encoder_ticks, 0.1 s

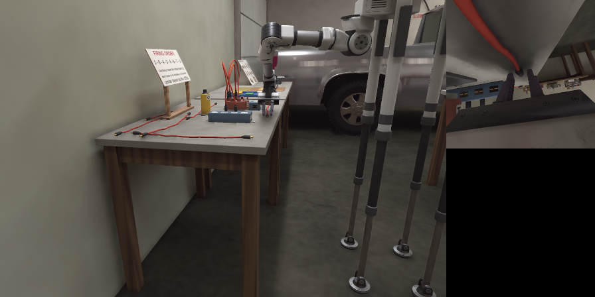R joints -20 99 125 111 -88 -103 -3, 614 -29 821, -4 75 -66, -100 -6 -1, 28. Torso joints 663. Base. Camera 450 1411 1102, 26 -92 -31, -96 -26 -3
1823,3176,3468,3314,1042,875,2011,28,663,0,0,2048

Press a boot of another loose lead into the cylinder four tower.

1825,3168,3473,3309,1048,878,2009,28,663,0,0,2048
